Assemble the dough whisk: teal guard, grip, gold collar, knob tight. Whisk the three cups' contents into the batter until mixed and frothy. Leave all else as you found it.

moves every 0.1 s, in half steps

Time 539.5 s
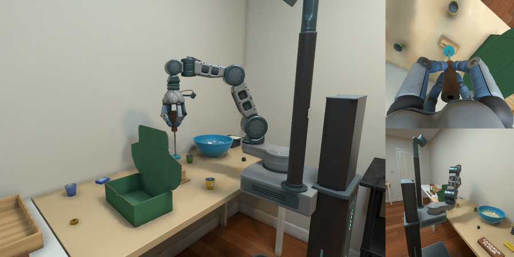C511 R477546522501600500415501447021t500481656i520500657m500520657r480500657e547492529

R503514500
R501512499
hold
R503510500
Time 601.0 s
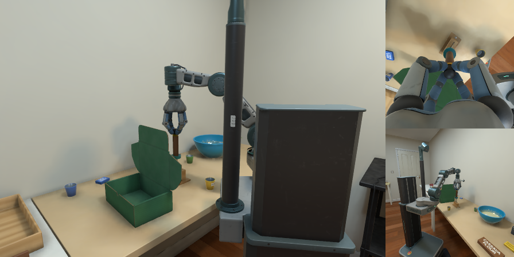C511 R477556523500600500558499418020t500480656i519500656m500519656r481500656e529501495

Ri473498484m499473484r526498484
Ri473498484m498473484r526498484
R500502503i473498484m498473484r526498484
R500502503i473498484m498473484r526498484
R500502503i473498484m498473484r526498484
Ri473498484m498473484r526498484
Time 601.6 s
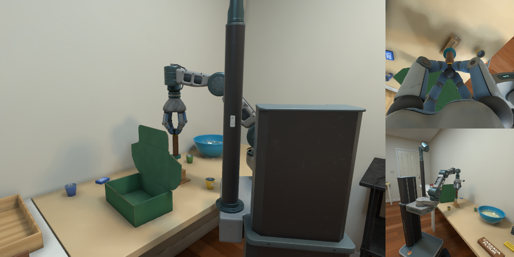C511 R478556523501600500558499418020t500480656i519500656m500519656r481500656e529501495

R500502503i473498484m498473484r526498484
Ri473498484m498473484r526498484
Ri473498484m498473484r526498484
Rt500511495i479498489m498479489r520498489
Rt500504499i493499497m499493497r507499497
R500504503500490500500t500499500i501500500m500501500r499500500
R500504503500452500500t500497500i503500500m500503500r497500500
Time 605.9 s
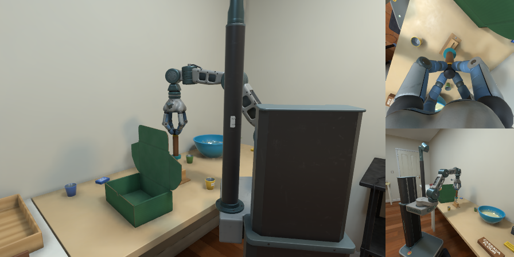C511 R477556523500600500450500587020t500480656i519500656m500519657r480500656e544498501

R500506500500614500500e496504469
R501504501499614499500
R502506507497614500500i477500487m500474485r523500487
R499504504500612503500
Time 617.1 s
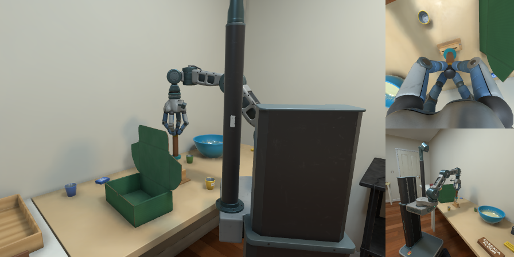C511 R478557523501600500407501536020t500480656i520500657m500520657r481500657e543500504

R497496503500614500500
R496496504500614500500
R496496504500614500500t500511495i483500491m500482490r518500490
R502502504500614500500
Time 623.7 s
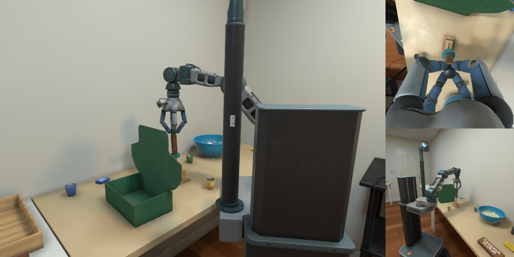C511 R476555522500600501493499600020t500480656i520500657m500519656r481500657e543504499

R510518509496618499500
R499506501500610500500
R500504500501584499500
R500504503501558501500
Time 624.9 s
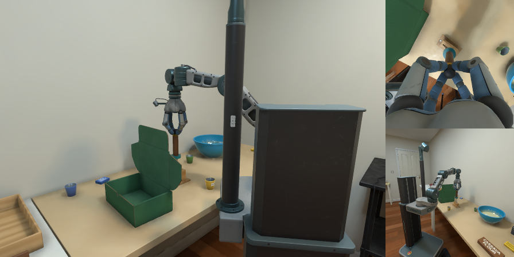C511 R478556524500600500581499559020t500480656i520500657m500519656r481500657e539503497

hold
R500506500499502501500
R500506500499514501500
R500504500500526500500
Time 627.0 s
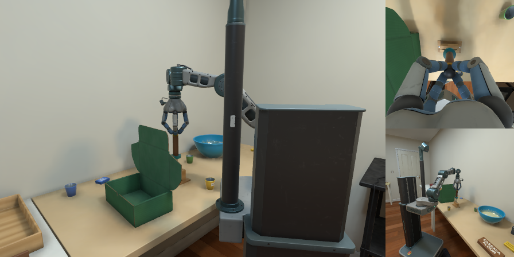C511 R478556523500600500600500505020t500480656i520500657m500519656r481500657e536502496

R499504499500496500500t500505498i491500496m500491496r510500496
Rt500499500i501500500m500501500r499500500
Rt500497500i503500500m500503500r497500500
R500504503t500496500i504500500m500504500r496500500
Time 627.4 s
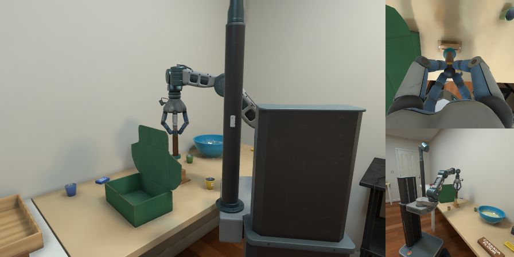C511 R478556523500600501600500507025t500477656i523500657m500522657r478500657e535502496

Rt500492501i508500500m500509500r491500500
hold
hold
hold
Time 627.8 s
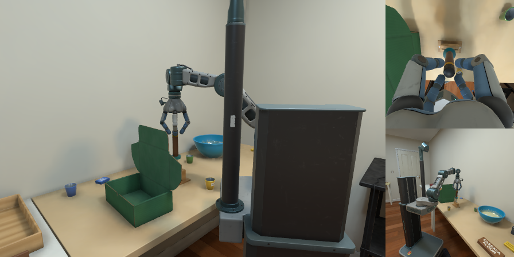C511 R478556523500600501600500507040t500470657i530500657m500530657r470500657e535502496

R500508500
hold
R500506503
hold
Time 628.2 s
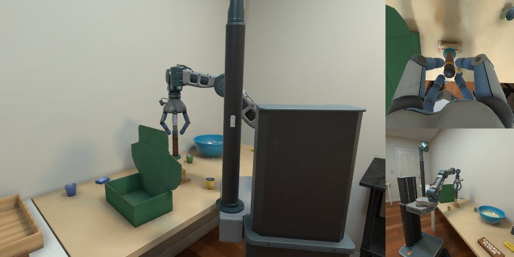C511 R478556523500600501600500507041t500470657i530500657m500530657r470500657e535502496

hold
hold
R499486501t500487500i513500500m500513500r487500500
R500466503t500486500i514500500m500514500r486500500
R499458501
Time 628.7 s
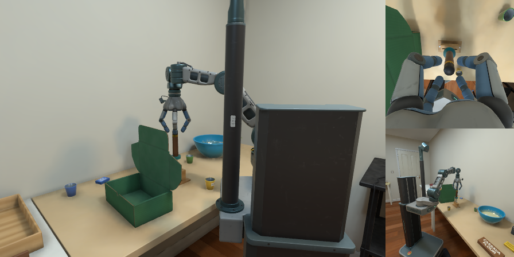C511 R478552523500600500600500507060t500460657i539500657m500539657r461500658e536498495

R501464501m500505500
R509476508
R519488518501502499500
R525496523e510466441
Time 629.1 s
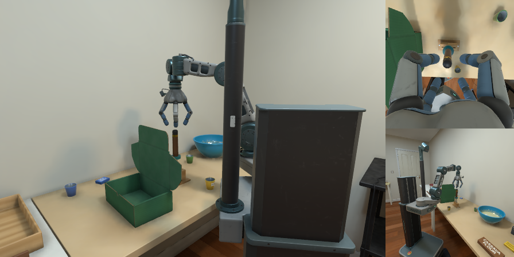C511 R479545525500600501600499506068t500456657i544500657m500543657r456500657e536491491

R539502538506504503500e533472446
R560506568516506509500e566478460
R575512601522510517500e585486478
R570524616522514520500e582490488
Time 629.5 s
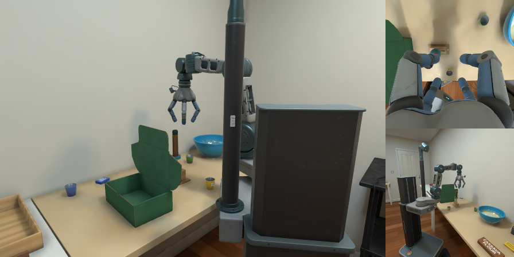C511 R490543538495599510600505502068t500456657i544500657m500543657r456500657e546487488

R548542620524516519500e557496497
R527558622524516519500e531498504
R511572618521516516500e509502514
R497584613518514513500
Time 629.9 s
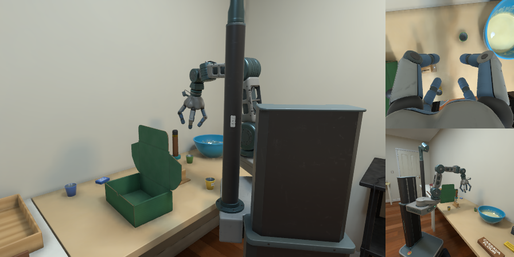C511 R497554562485595526598518492068t500456657i544500657m500544657r456500657e552487494

R489594607513510512500
R488602600509506511500
R490608594506502508500
R491614590505496507500
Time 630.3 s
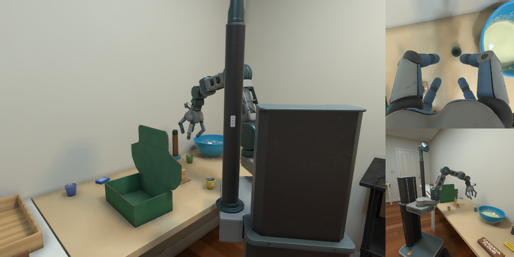C511 R495574582480592532596525488068t500456657i544500657m500544657r456500657e547493509

R496614578505496507500
R503610565505498507500
R503592544
R500570524503498503500
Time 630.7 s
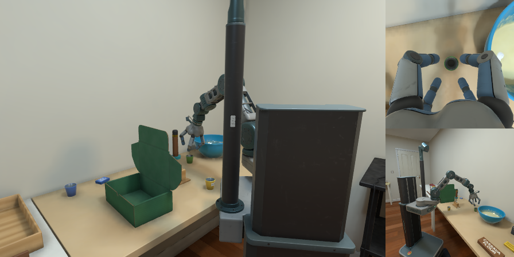C511 R495595594476591533595529490068t500456657i544500657m500544657r456500657e543503522

R499544513
R500522506
hold
hold
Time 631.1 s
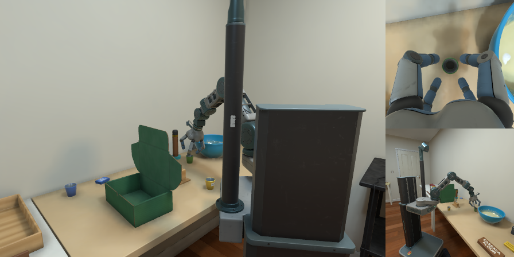C511 R495601595475590534595530491068t500456657i544500657m500544657r456500657e542506525

hold
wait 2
R497502506
R499500507
hold
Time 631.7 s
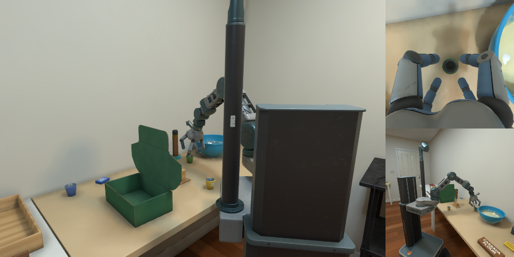C511 R495601595475590534595530491068t500456657i544500657m500544657r456500657e542506525

hold
hold
R495514509
R492526515
R492540517
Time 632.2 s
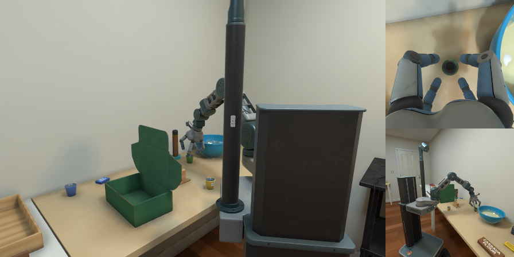C511 R494603596475591534595530491068t500456657i544500657m500544657r456500657e542507526

R494550516
R496554510
R497552506
R499542504
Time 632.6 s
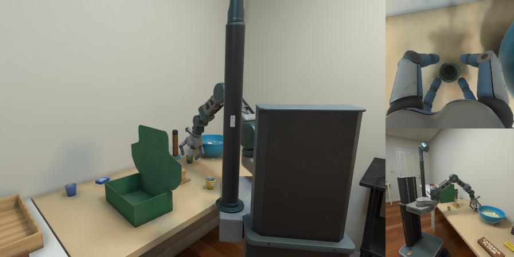C511 R493613598475591534595530491068t500456657i544500657m500544657r456500657e539513530

R500530503
R499516504
hold
hold
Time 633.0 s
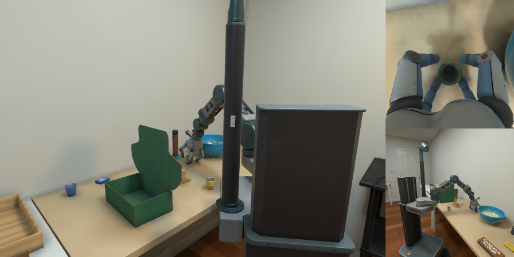C511 R493616598475590534595530491068t500456657i544500657m500544657r456500657e539515531

Rt500511500i489500500m500489500r511500500
Rt500512500r512500500
Rt500512500i489500500m500489500r512500500
Rt500511500i488500500m500489500r512500500
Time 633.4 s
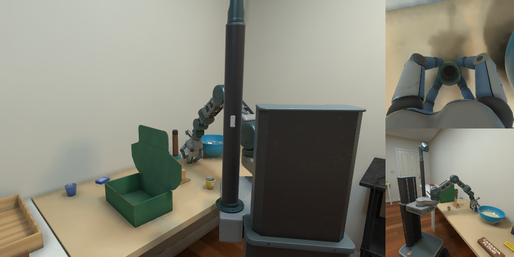C511 R493616598475590534595530491045t500469657i533500657m500533657r468500657e539515531

Rt500502499i496500499m500497499r503500499
Rt500504498i493500497m500493497r507500497
Rt500507496i489500495m500489495r512500494
Rt500507497i490500496r511500495
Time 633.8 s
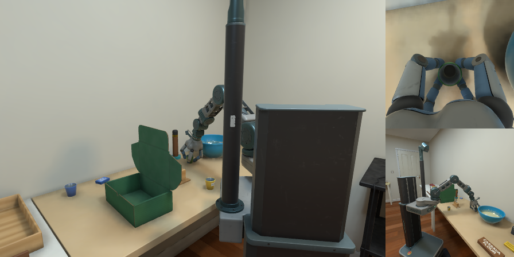C511 R493616598475590534595530491041t500471656i530500657m500531657r470500657e539515531

R499494504t500506498
R499480504
R499462504
R499448504t500505498
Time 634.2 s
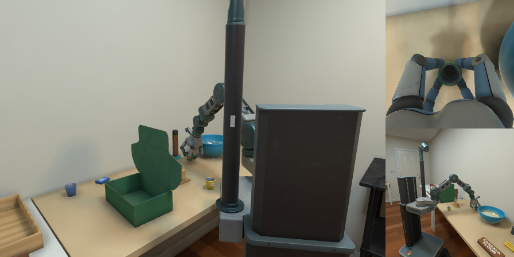C511 R493610598475590534595530491041t500471656i530500657m500531657r470500657e539512530

R499448504
R497460503
R497478503
R499492504
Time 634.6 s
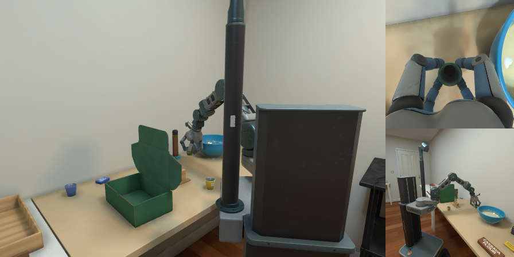C511 R493603598475590534595530491041t500471656i530500657m500531657r470500657e541508527

hold
hold
hold
R507480504500504500500
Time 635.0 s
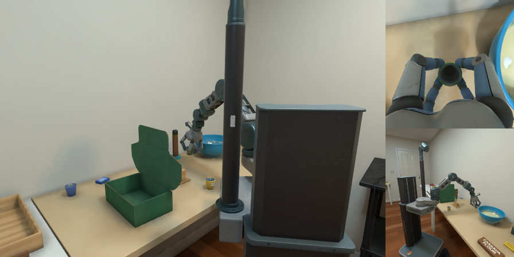C511 R494602598475591534595530491041t500471656i530500657m500531657r470500657e541508527

R519454503499510499500
R533424506499520499500
R542408511499530499500
R552402523497536500500
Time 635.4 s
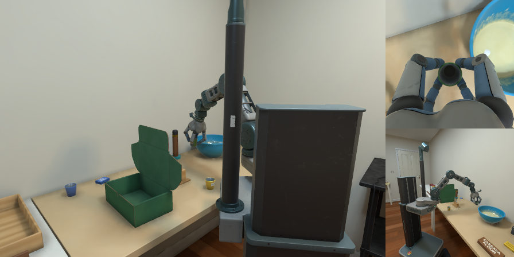C511 R501586599481591537592529475041t500471656i530500657m500531657r470500657e544501521

R564408537497540500500
R576430559497540500500
R580454576499536499500
R583486590497530497500
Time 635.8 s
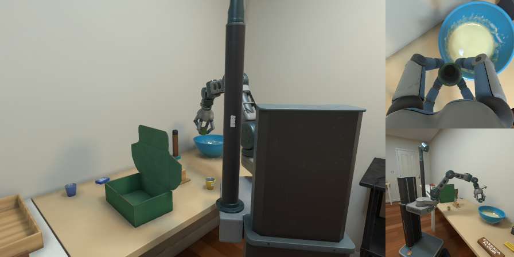C511 R517572611491591540582529451041t500471656i530500657m500531657r470500657e548501522

R581510595499526499500
R572530593500520500500
R559536584500516500500
R545532566500512500500
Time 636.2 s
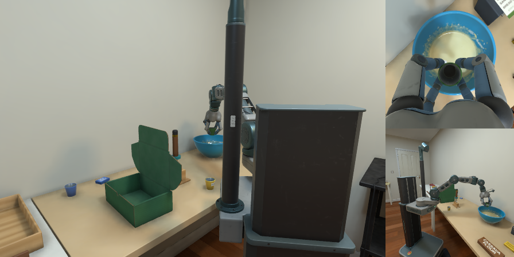C511 R532578627497592539575527440041t500471656i530500657m500531657r470500657e551514535

R529524548501508501500
R514512529503504500500
hold
hold
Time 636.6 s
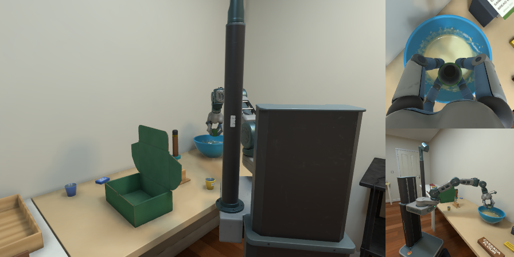C511 R535580631498592540573528438041t500471656i530500657m500531657r470500657e552519539

R496500510
Rm499489496
hold
R501502511501490496500
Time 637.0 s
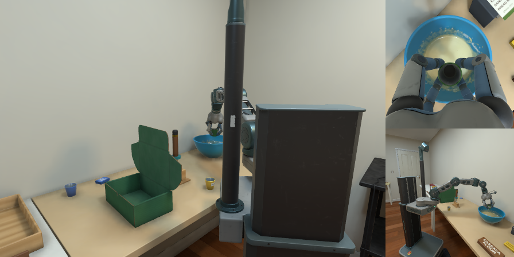C511 R535580631498592540574528439041t500471656i530500657m500531657r470500657e552519539

R502504515501470487500
R505506518500448479500
R507510522501430469500
R510512528504416463500
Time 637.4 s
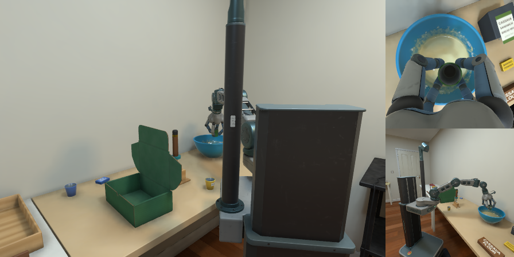C511 R536582633498591540596513474041t500471656i530500657m500531657r470500657e552521540

R511514532508408459500m499489496
R511514535508406456500t500504499m499489496
R506512535509406454500m499489496
R502510537509408454500m499489496
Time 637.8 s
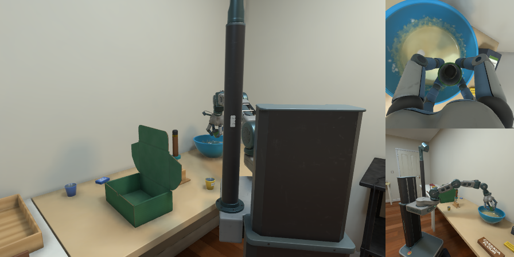C511 R538584638498589545590482540041t500470657i530500657m500530657r470500657e554524542

R500508538511408453500m499489496
R499506537512410451500m499489496r510500497
R495506536513410450500m498489496
R492506533515412448500m498489496
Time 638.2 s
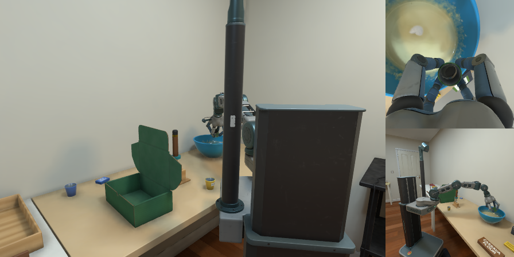C511 R538585643498585552537453580041t500470657i530500657m500530657r470500657e554527543

R491506530517416445500m498489495
R489504527520420445500m498489496
R487504523523426445500m498490496
R491504519529434448500m498490496
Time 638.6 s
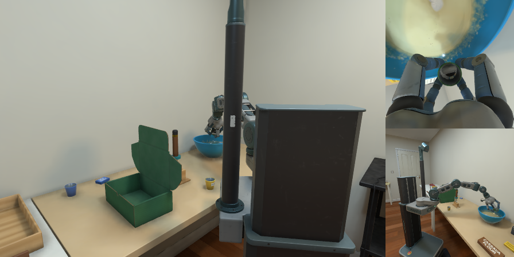C511 R536586647498577563470439573041t500470657i530500657m500530656r470500657e554524542

R491504513535444450500m498490496r510500496
R495494509541458459500t500507498i490500497r511500496e511438456
R495484506545472468500
R499472501547484478500
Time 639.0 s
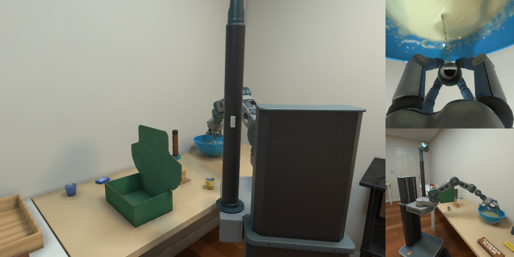C511 R535583648497556583436435541041t500471657i530500657m500530656r470500657e556518537

R496460499549492485500
R496454499549496491500
R500454500551498495500
R501464499549498496500
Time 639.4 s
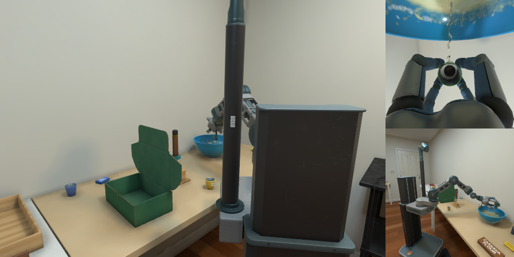C511 R535572647497524597430430515041t500471657i530500657m500531656r470500657e554515534

R499480499545498498500
R499494501537500498500
R496504504528500499500
R496506504518500501500
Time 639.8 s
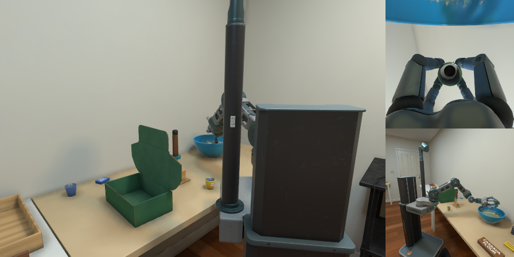C511 R535569646496500600429430497041t500471657i530500657m500531656r470500657e550522537

hold
hold
hold
hold
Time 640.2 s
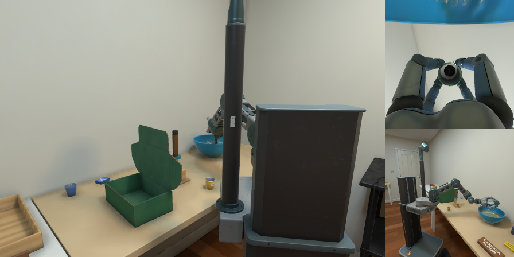C511 R535569646496498600429429496041t500471657i530500657m500531656r470500657e548524538

hold
R502504507
hold
hold
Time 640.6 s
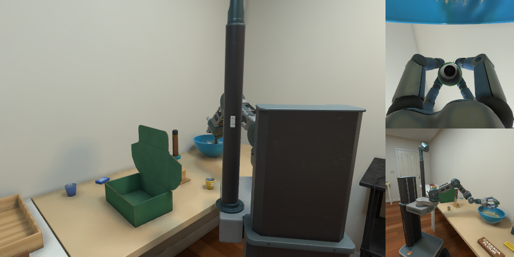C511 R535569646496498600429429496041t500471657i530500657m500531656r470500657e548524538

R503502508486500501500
R503498511470500500500
R505490513455502502500
R501486514442502504500
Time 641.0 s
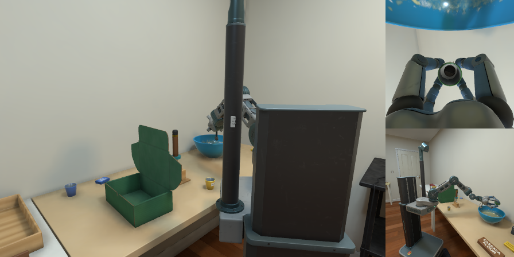C511 R536568647497521598430429513041t500471657i530500657m500531656r470500657e553516535

R496476516435502509500
R495464512438504514500
R487442496453510530500
R475428480470518548500
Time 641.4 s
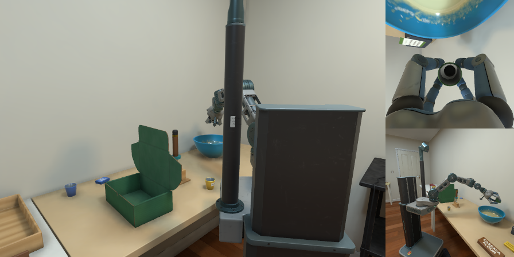C511 R534559647495555584443429543041t500471657i530500657m500531656r470500657e557509531

R454438450472530566500
R436464425468542579500
R422496413461550584500
R421520414457556583500
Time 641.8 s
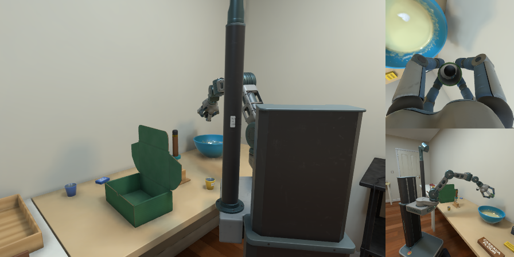C511 R520553630484567572503427568041t500471657i530500657m500531656r470500657e557501523

R427544423455562578500
R432560427452566576500
R436576434449570570500
R442584439448574563500
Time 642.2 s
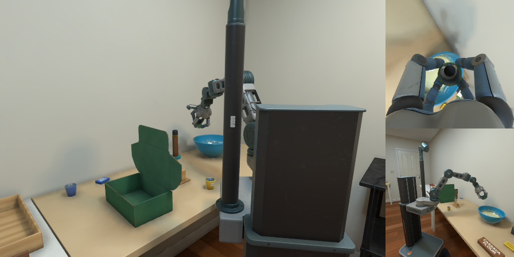C511 R506566614477579556567471568041t500471657i530500657m500531656r470500657e553499519

R444600443446578556500
R447610446449580550500
R454620453451580542500
R461622459455576535500
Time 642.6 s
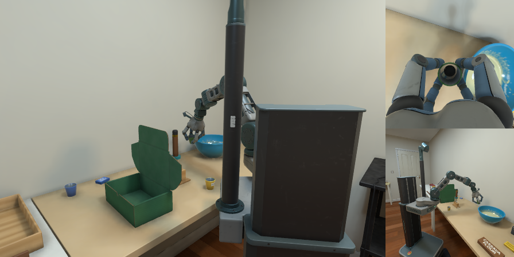C511 R496589602476589539596516521041t500471657i530500657m500531656r470500657e546503523

R475616471463562526500
R485604484474546517500
R493584496486526509500
R496568502
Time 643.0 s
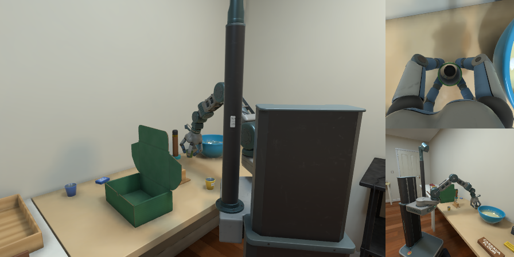C511 R493609598477592531596528490041t500471657i530500657m500531656r470500657e540512529

R499556504
R499548504t500505498i492500497m500492497r509500497
R499530504t500502499i497500499m500497499r503500499
Rt500499500i501500500m500501500r499500500
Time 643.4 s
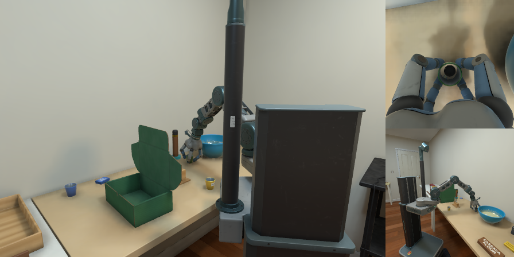C511 R493616598476592532596528490042t500470657i531500657m500531657r469500657e538516532

Rt500497500i503500500m500503500r497500500
Rt500495500i505500500m500505500r495500500
Rt500488500i511500500m500511500r489500500
Rt500490500i509500500m500508500r491500500
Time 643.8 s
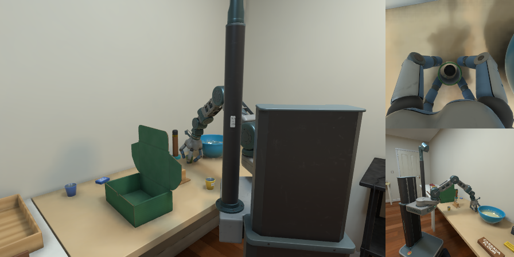C511 R493616598476592532596528491058t500461657i538500657m500539657r461500657e538516532

hold
Rm500502500
hold
hold
